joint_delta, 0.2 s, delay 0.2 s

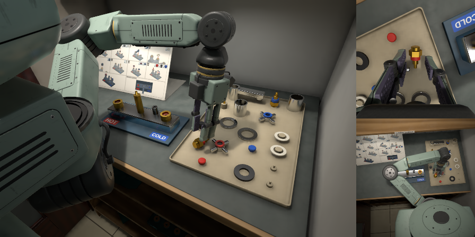R joints -52 111 73 127 54 96 -59, 514 -90 63, -18 7 -98, 36 93 0, 36. Torso joints 582. Base. Camera 154 -286 403, 65 48 -59, 55 -83 -9

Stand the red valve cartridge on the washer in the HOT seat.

R504485536519534475496500 B500500500
